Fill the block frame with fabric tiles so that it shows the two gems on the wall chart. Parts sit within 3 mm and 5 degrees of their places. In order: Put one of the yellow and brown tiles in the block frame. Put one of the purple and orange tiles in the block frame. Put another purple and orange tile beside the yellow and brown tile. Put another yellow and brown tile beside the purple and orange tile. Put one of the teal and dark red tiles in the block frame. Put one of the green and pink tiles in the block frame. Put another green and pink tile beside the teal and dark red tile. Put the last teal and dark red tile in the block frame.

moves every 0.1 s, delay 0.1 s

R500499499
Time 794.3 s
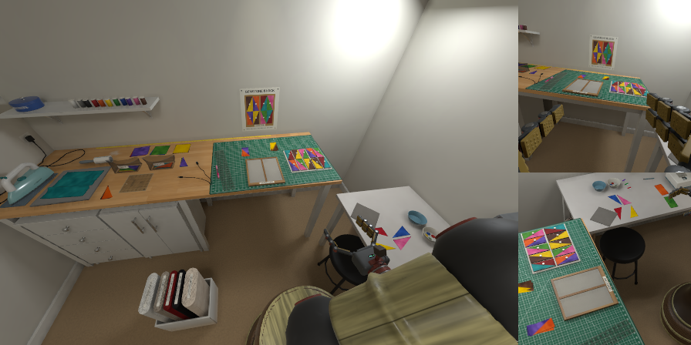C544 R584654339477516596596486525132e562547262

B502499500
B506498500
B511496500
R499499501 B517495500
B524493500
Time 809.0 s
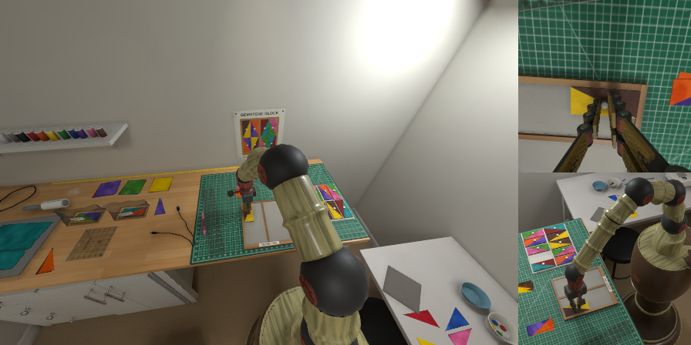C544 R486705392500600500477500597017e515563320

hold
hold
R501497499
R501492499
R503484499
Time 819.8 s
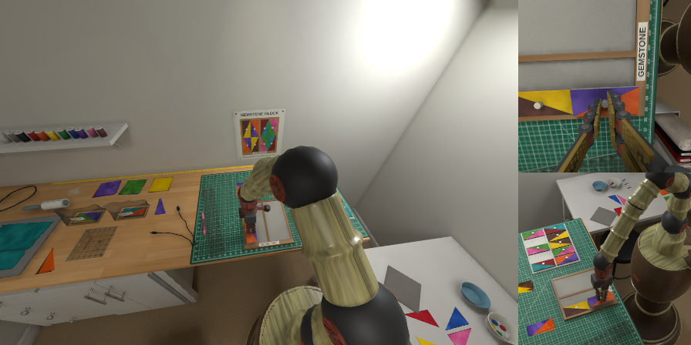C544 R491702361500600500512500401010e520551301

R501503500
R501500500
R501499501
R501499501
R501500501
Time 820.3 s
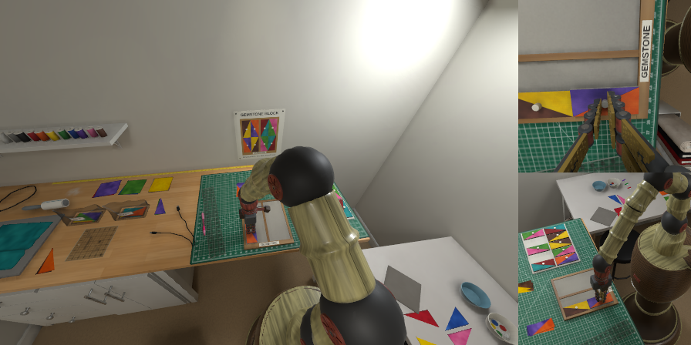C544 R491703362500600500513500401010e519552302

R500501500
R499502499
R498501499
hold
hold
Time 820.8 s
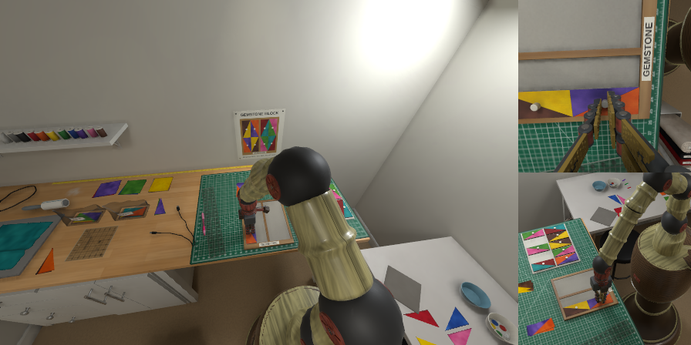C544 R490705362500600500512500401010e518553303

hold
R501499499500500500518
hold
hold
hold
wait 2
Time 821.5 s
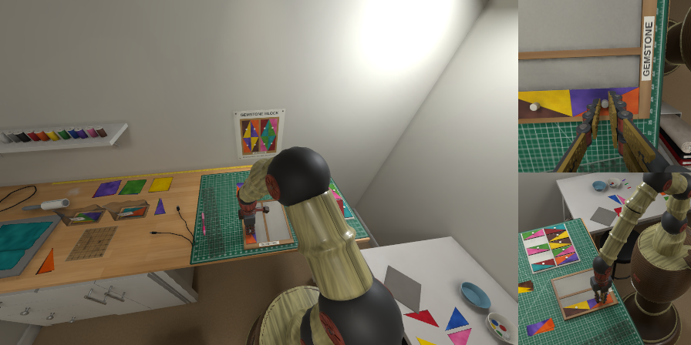C544 R490705362500600500513500401021e518553303

hold
hold
R501495500
R501491499
R503485500
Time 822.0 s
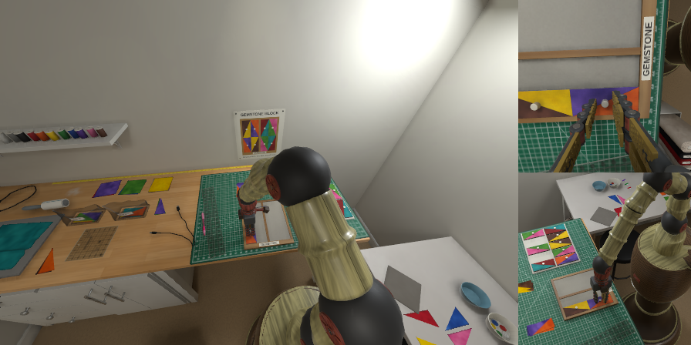C544 R490703362500600500513500401028e519552302

R506480501
R514478504
R524482508
R536488513
R546495517
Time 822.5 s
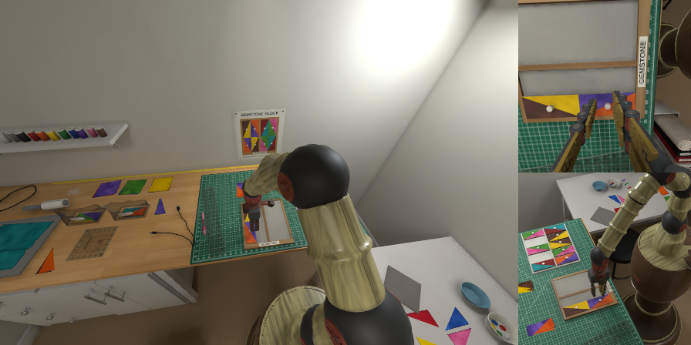C544 R499695365500600500513500401028e525548299

R553498520
R556499520
R556498520
R556499520
R556500521
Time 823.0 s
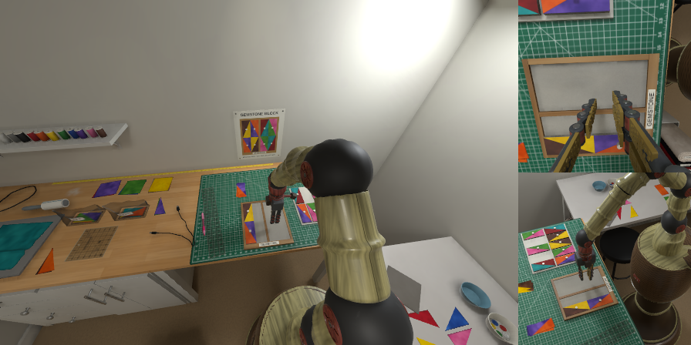C544 R526695375499600499513500401028e535549303

R556502522
R556504522
R556505521
R552506519
R546506517
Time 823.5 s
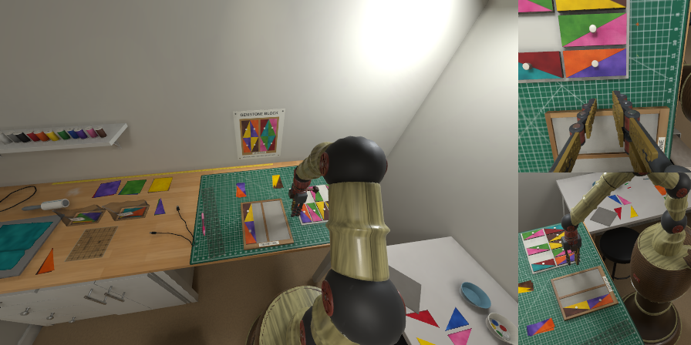C544 R555697386499600499513499401028e547554312

R536505513
R524503508
R512501504
hold
hold
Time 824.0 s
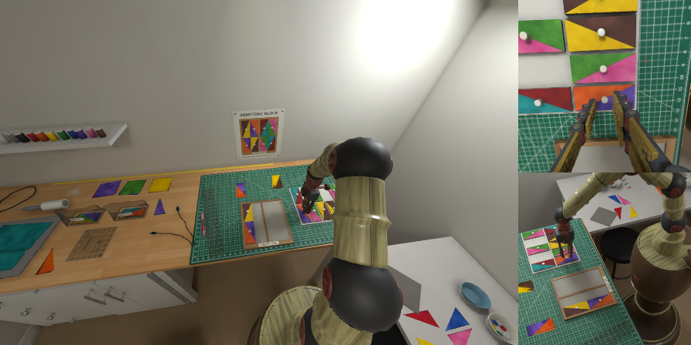C544 R566700390500600500512500401028e552557316

hold
hold
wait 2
R498497499
hold
hold
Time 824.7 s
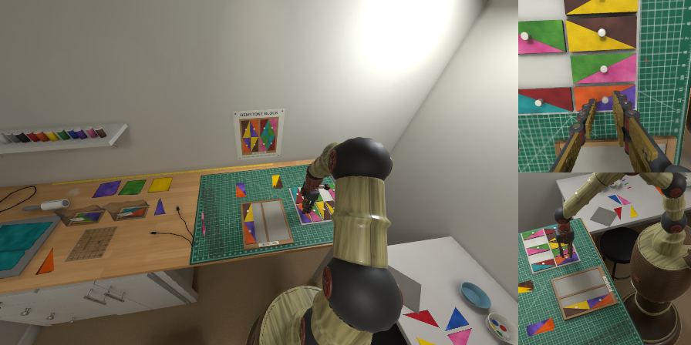C544 R566699390500600500513500401028e551556315

hold
R500507499
R500514499
R500515498
R500509499
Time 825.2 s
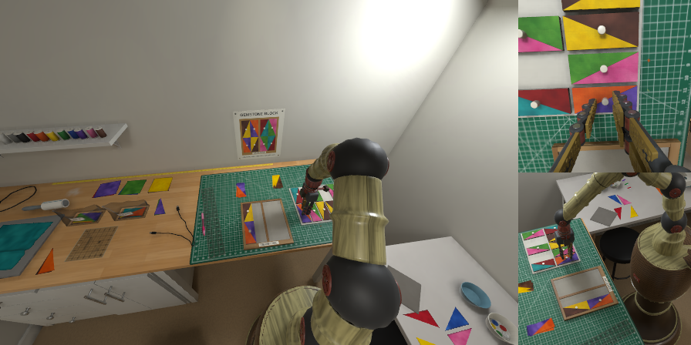C544 R566704390500600499513499401028e552559318

hold
R499500498
hold
hold
R500498499500500501472
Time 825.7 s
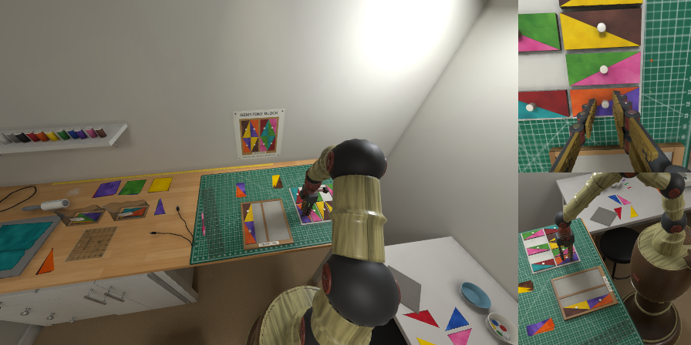C544 R566705390500600500513500401028e552560319

hold
hold
hold
hold
hold
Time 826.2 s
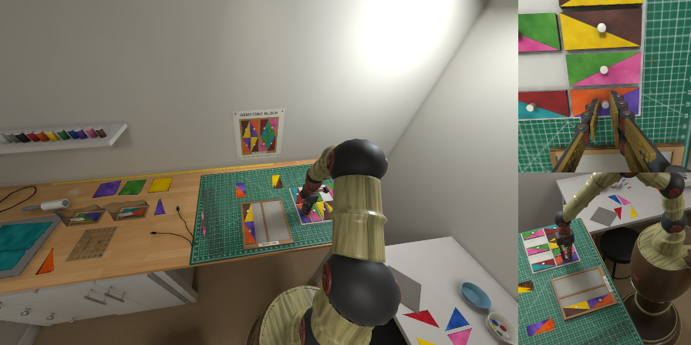C544 R566705390499600500513500401011e553560319

R499499499
hold
R499498499
R499493499
R499487499
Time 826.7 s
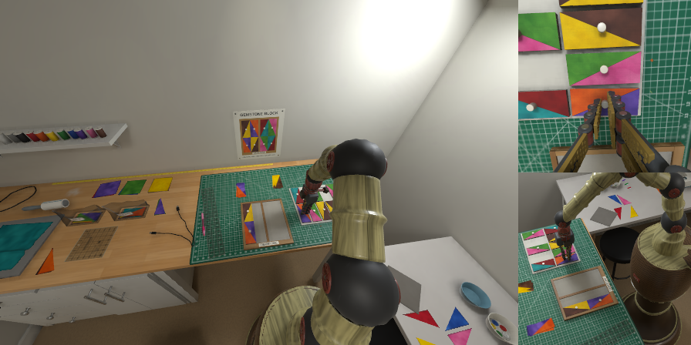C544 R566705390499600500512500401010e552559318

R497480499
R492476498
R481478499
R470483500
R458490501
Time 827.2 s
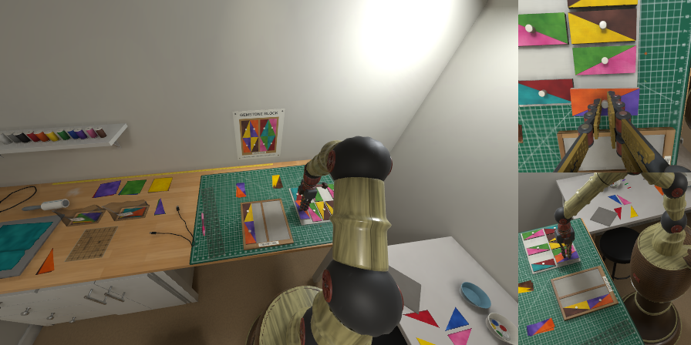C544 R558695391500600500513500401010e548554314

R449496501500500500500
R444499500
R443499500
R443500500
R444502501
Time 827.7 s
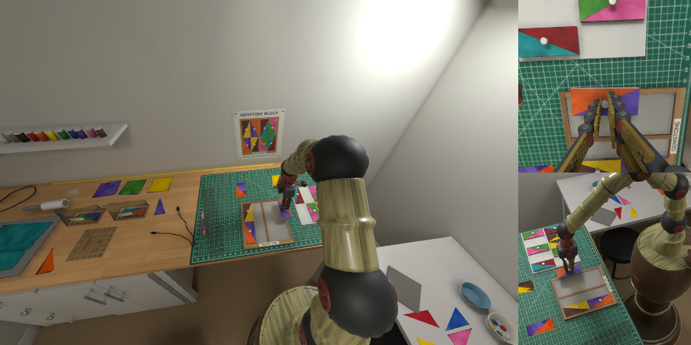C544 R531695392501600500513500401010e536554314

R444504501
R445504501
R450504501
R458504500
R471503500
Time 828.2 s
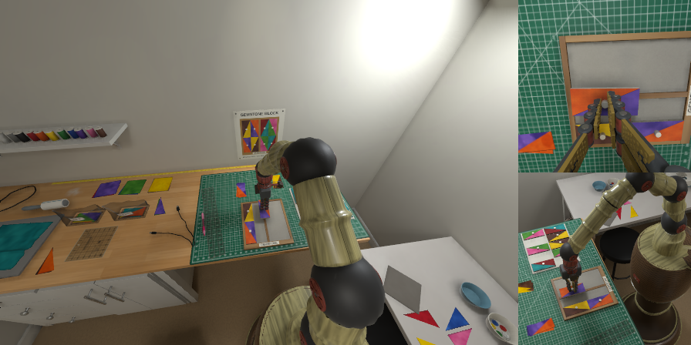C544 R504698393501600500513500401010e525558317

R483501500
R494500500
R499498500
hold
hold
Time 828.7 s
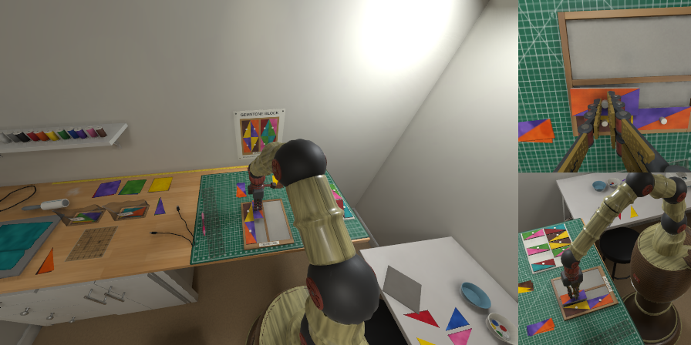C544 R499698393500600500513500401010e522559317

hold
hold
R502498500
R503498500
hold
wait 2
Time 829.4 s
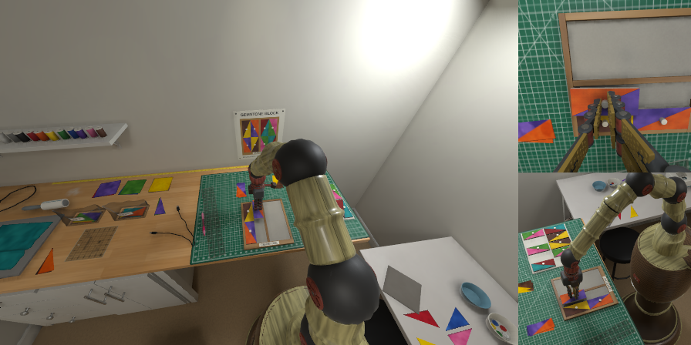C544 R500698393500600500513500401010e523559317

R502506499500498500500
R503512498500496500500
R502513498
R501507499
R500503499
R500500499
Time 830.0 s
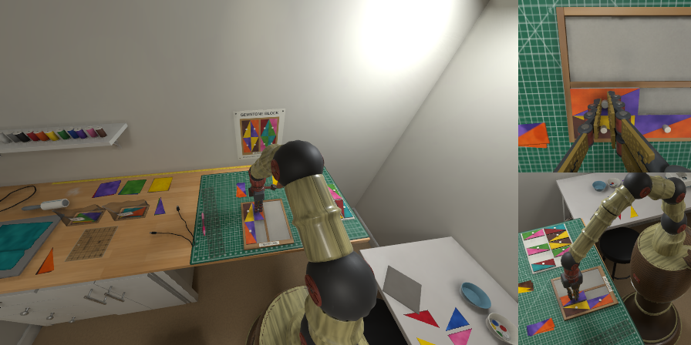C544 R500703393500600500516500401010e522561319

R499499499
R499499499
R499500500
R500501500
R501502501
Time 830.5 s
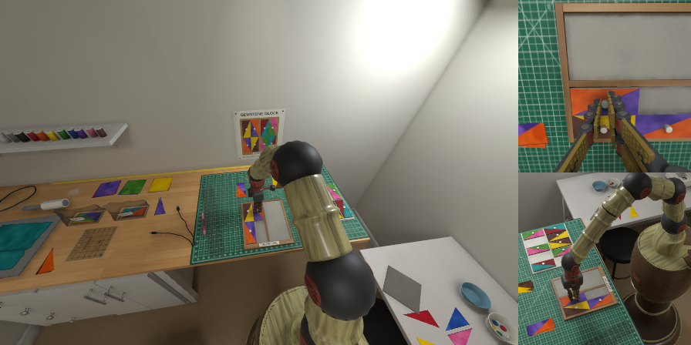C544 R499704393500600500516500401010e521561320

R501501502
hold
hold
R502499500500500500518
hold
hold
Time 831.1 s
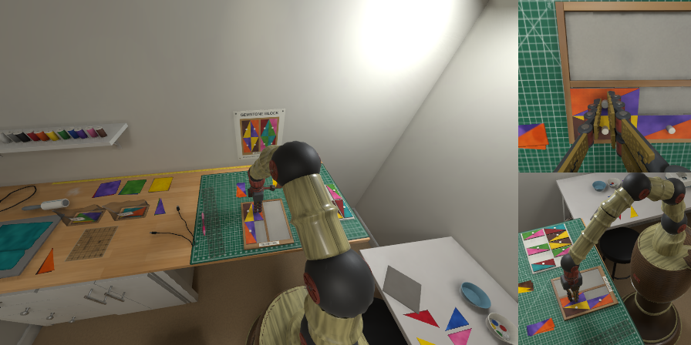C544 R499705394500600499516500401010e521562321

hold
hold
R501499499
hold
hold
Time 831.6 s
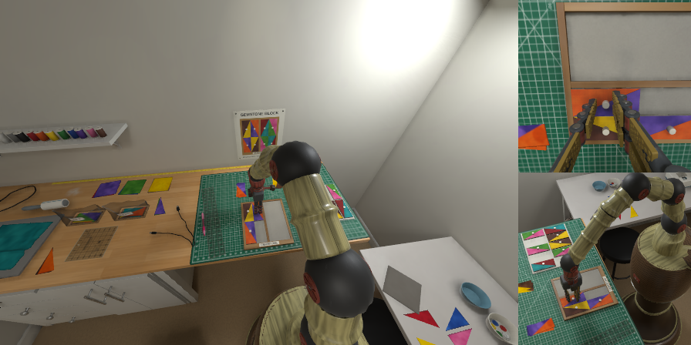C544 R499705394500600500516500401028e521562321

R501498499
R501494499
R502488499
R504480499
R508477499
R518478500
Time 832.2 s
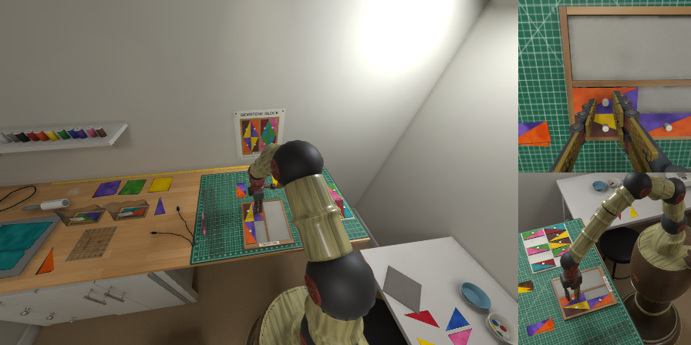C544 R500700394500600500516500401028e523559318

R529484501
R541490501
R549496500
R553498500
R554499501
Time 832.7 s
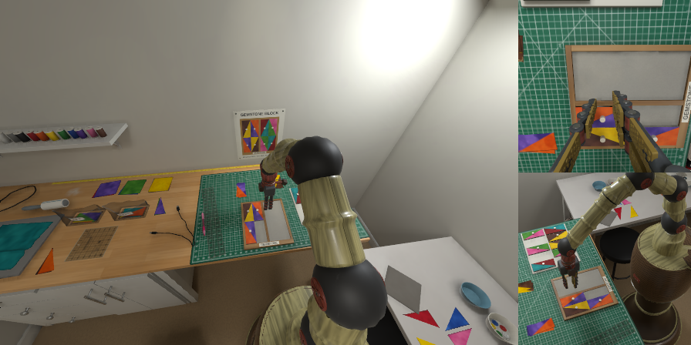C544 R518694394499600500516500401028e533555315

R554499501500501499500
R554499501
R553499500
R553499500
R554498500500501499500
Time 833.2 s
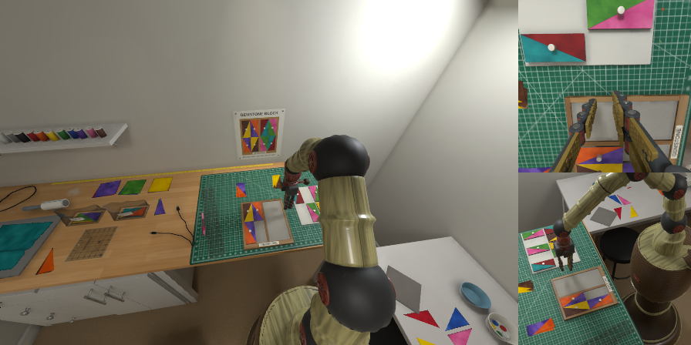C544 R546695394499600500515500401028e544555316

R554499501
R553501501
R553502501
R553502501501501499500
R551503500
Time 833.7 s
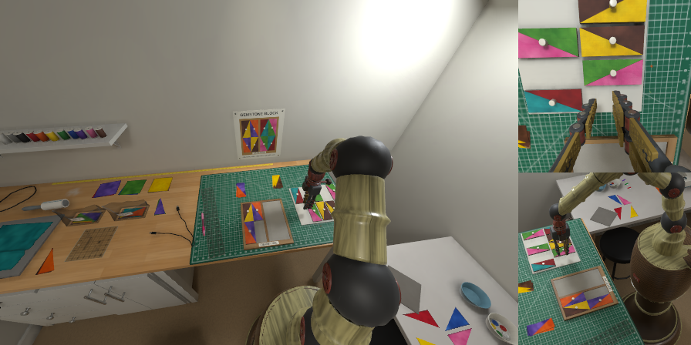C544 R574696395499600500514500401028e557558317

R546504500
R539503500
R527503500
R516501500500501499500
R506500499
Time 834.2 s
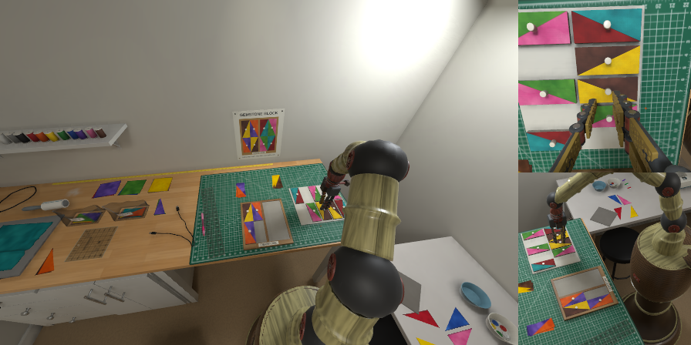C544 R593698395499600500513500401028e565561319

hold
R499498499
hold
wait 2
R499498498
R498498498
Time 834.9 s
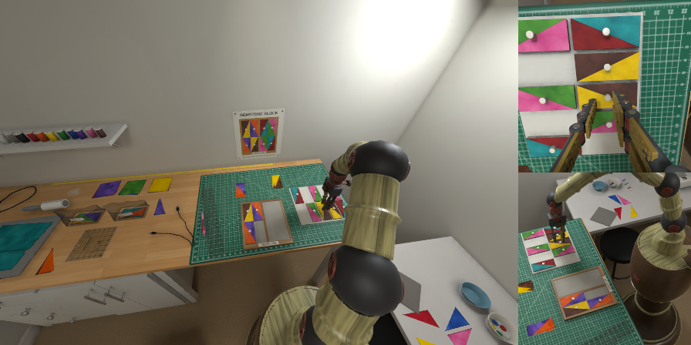C544 R595699395500600500513500401028e565561319

hold
hold
hold
R501503497
R503508495500499500500
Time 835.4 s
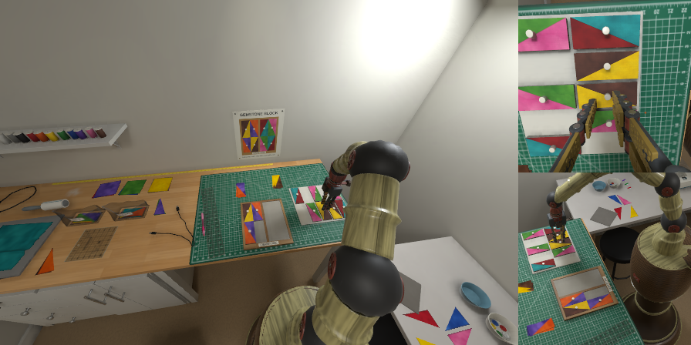C544 R595699395500600500513500401028e565561320

R503512495
R501511497
R499509498
R499506499
R499503499
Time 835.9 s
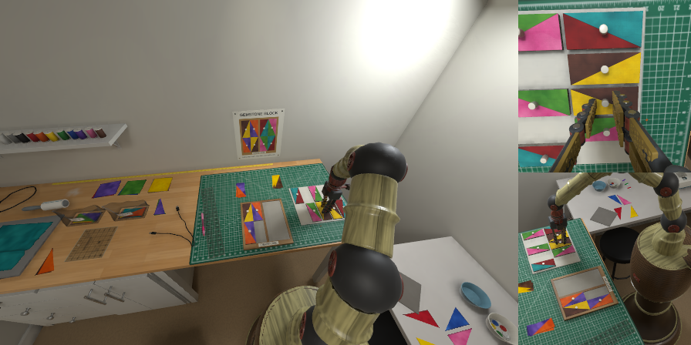C544 R595705394500600500514500401028e566564322

hold
hold
hold
R500498499500500500472
hold
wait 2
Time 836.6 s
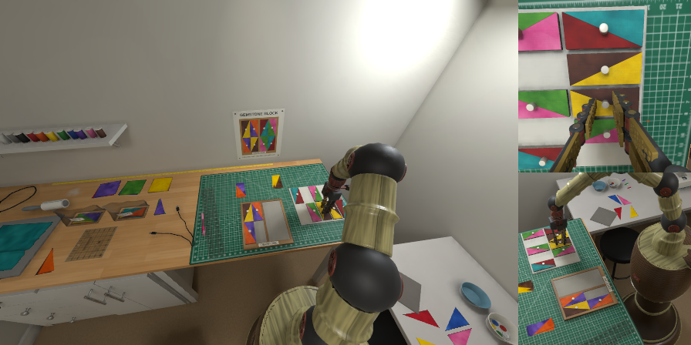C544 R595706394500600500514500401027e567564322

hold
hold
hold
hold
R499495499
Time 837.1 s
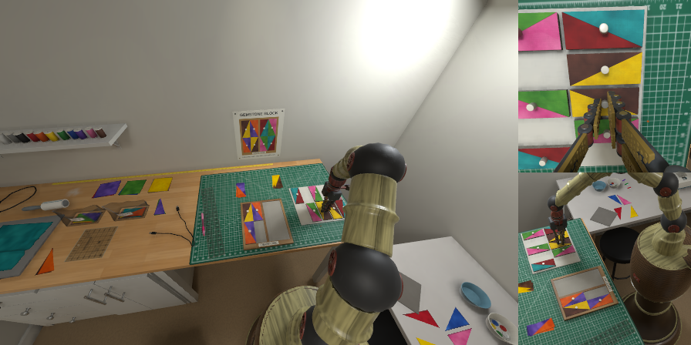C544 R595706394500600500514500401010e567564322

R499489499
R498482498
R495476497
R488475494
R478478491
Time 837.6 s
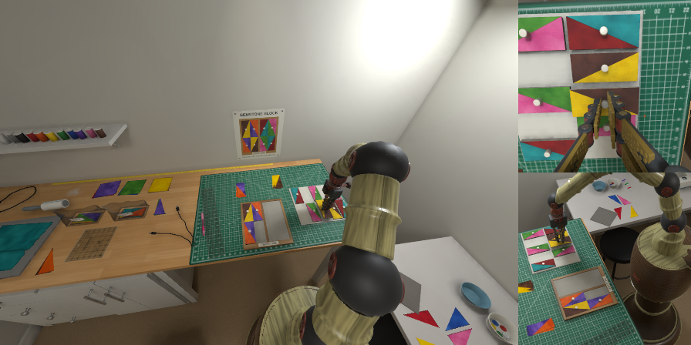C544 R594698393500600500513500401010e564560317

R467486487
R457493484
R451497481
R449498481
R449498481
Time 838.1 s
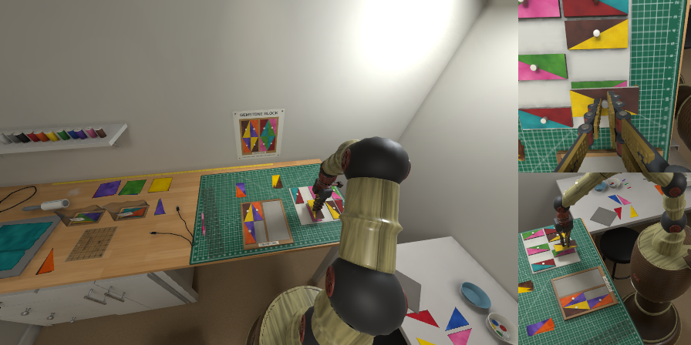C544 R574694387501600500514500401010e553553310

R449499480500501501500
R449498480
R448498481
R448498481
R448499481
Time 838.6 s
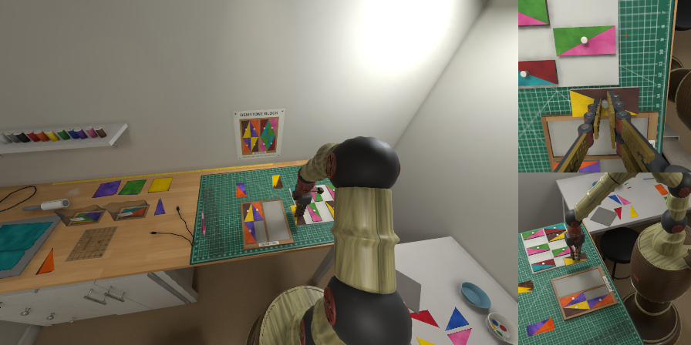C544 R548694378501600500513500401010e542549303

R449501480
R449503481
R449504481
R449505482
R453507482
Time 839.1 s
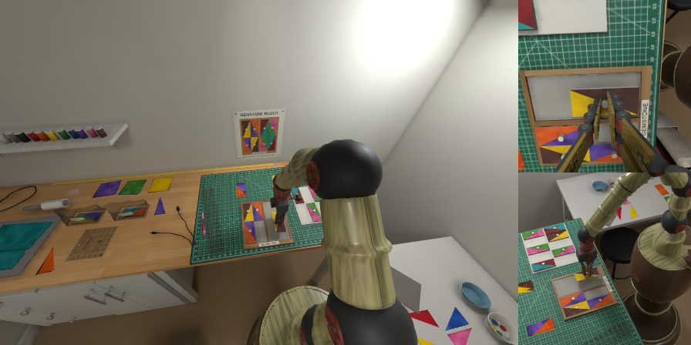C544 R521695369501600500513500401010e532548299

R459507483
R468505488
R479503492
R489502496
hold
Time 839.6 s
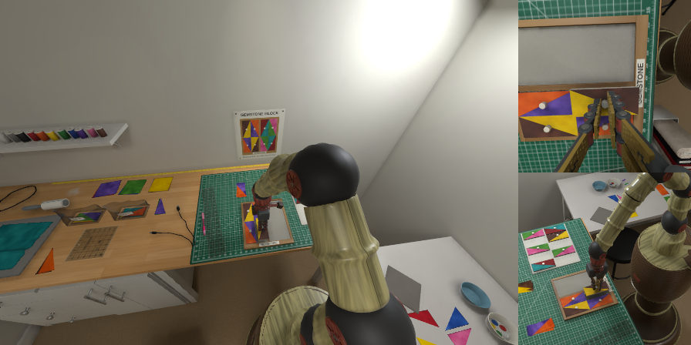C544 R504699363500600500513500401010e526549299

hold
hold
hold
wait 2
R502498500
hold
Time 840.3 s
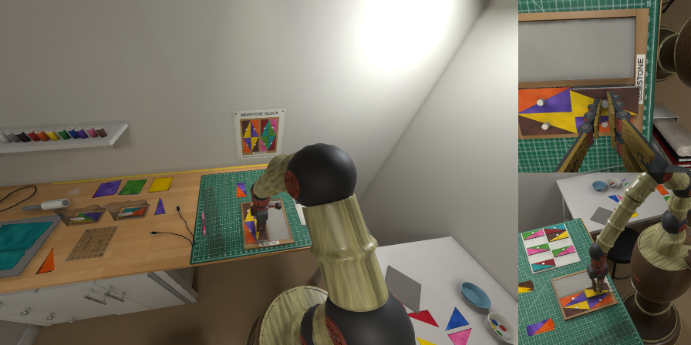C544 R503699363500600500513500401010e526549299

hold
hold
R503504499
R503510499
R503511499
R501507500
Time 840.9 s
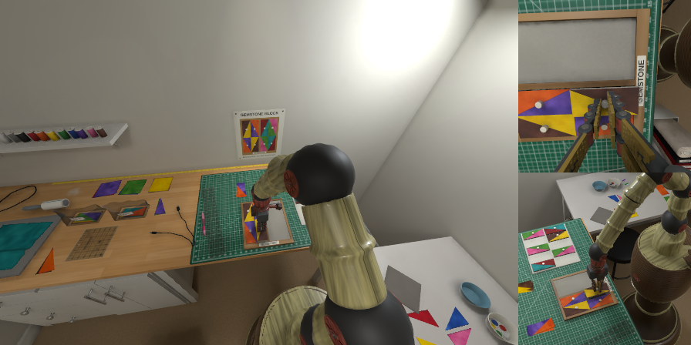C544 R504702363500600500513500401010e525550301

R500503499
R499501500
R499499501
R499499501
R500500500
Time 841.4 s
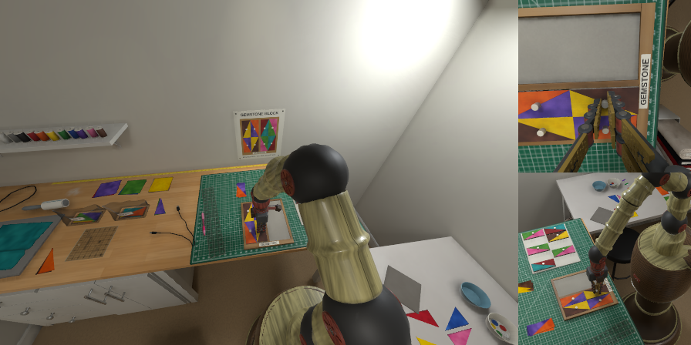C544 R503704364500600500513500401010e525551303

R501501500
R501502500
R502501499
hold
hold
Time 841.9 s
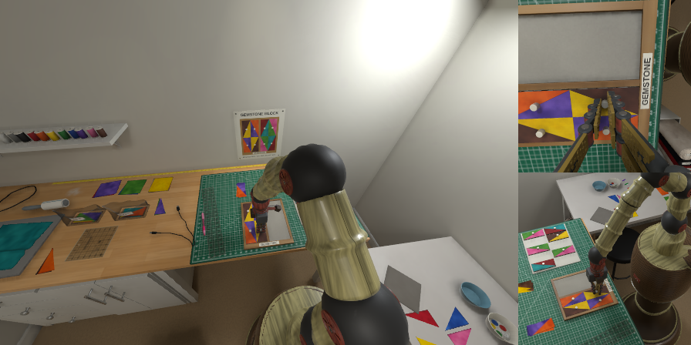C544 R503705364500600500513500401010e525552303

hold
R501499499500500500518
hold
hold
hold
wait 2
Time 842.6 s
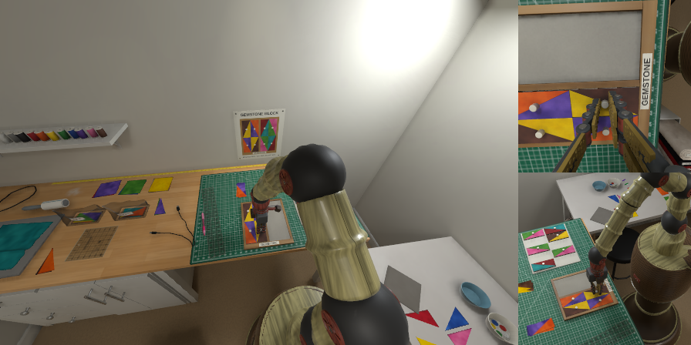C544 R503705363500600500513500401022e524552303

hold
hold
R501496500
R501490500
R503483500
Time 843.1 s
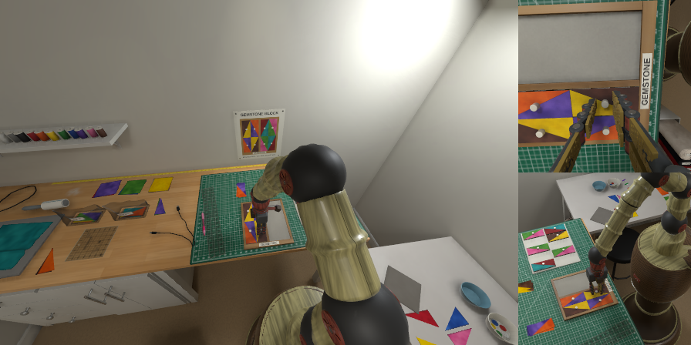C544 R503704364500600500513500401028e525551302

R506477500
R514476502
R524479506
R536487510
R546494513
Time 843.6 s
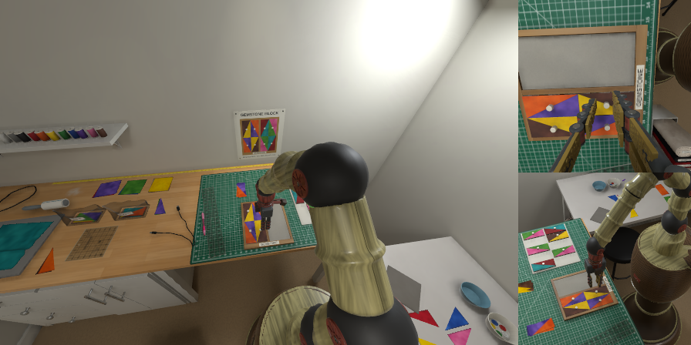C544 R512694366500600500513500401028e531547298

R553498515
R555499516
R556499515
R556498515
R556498515
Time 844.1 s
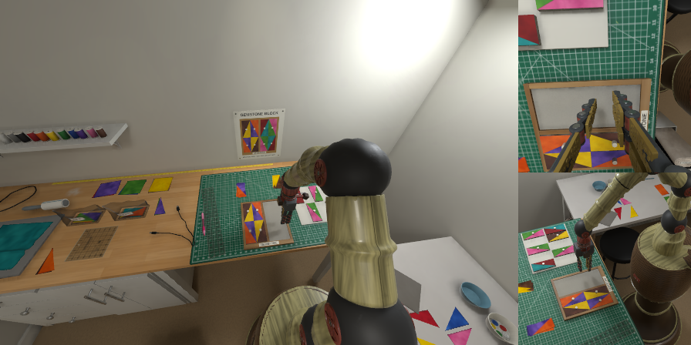C544 R540694374499600499513500401028e541548301

R555498516
R555499515
R555499516
R556499515
R556499516
